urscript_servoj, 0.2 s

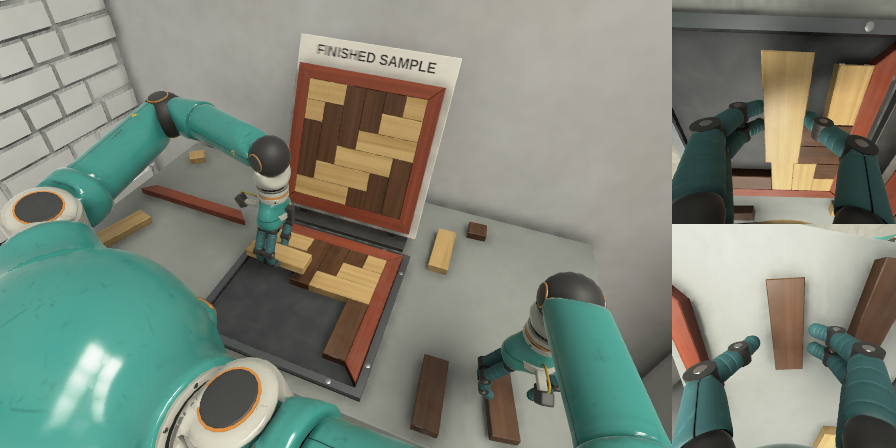R joints 120 108 -99 109 103 -81 -95, 428 -450 54, 0 -1 -100, -48 88 -1, 53, tips 0 -36 145, 12 35 147, -12 34 146. L joints 114 51 -69 119 -80 92 109, 392 52 72, -1 0 -100, 96 28 -1, 39, tips 0 29 145, 12 -28 146, -12 -27 147. Torso joints 401. Base. Camera -3 -403 680, 59 45 -66, 63 -78 3
servoj([2.0898, 1.8837, -1.7304, 1.9000, 1.7951, -1.4163, -1.6567]) # right
rq_move(148) # right
set_thumb([0.000, -0.036, 0.145]) # right
set_index([0.012, 0.035, 0.147]) # right
set_middle([-0.012, 0.034, 0.146]) # right
servoj([1.9851, 0.8988, -1.2067, 2.0726, -1.3881, 1.6144, 1.9080]) # left
rq_move(175) # left
set_thumb([0.000, 0.029, 0.145]) # left
set_index([0.012, -0.028, 0.146]) # left
set_middle([-0.012, -0.027, 0.147]) # left
set_torso([0.401])
set_base([0.000, 0.000, 0.0000])

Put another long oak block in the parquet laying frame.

servoj([2.0904, 1.8834, -1.7302, 1.9030, 1.7934, -1.4151, -1.6532]) # right
set_middle([-0.012, 0.035, 0.146]) # right
servoj([2.0372, 0.7090, -1.2201, 2.0081, -1.4006, 1.6006, 2.0429]) # left
rq_move(206) # left
set_thumb([0.000, 0.015, 0.141]) # left
set_index([0.012, -0.017, 0.143]) # left
set_middle([-0.012, -0.016, 0.144]) # left
set_base([0.000, 0.000, 0.0001])
